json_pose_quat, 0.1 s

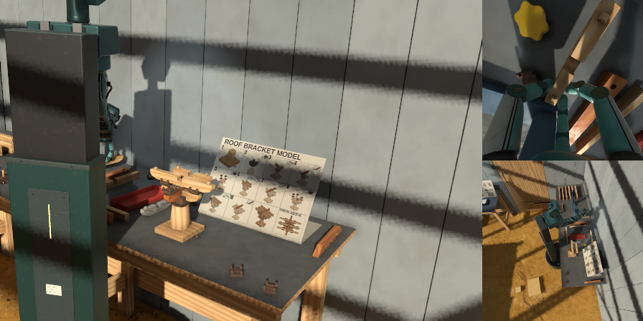R 640 213 57, 1 -1 -100, -49 -87 0, 18, tips 0 -25 153, 11 7 151, -12 7 150. Base. Camera -1252 -631 696, 95 11 -29, 13 -99 7
{"arm": {"position": [0.640, 0.213, 0.057], "rotation": [0.001, 0.967, -0.254, 0.005], "gripper": 0.018, "thumb": [0.000, -0.025, 0.153], "index": [0.011, 0.007, 0.151], "middle": [-0.012, 0.007, 0.150]}, "base": [0.000, 0.000, 0.000]}

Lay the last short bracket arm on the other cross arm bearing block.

{"arm": {"position": [0.640, 0.213, 0.083], "rotation": [0.003, 0.967, -0.255, 0.005], "gripper": 0.003, "thumb": [0.000, -0.011, 0.147], "index": [0.006, -0.001, 0.147], "middle": [-0.009, 0.002, 0.148]}}
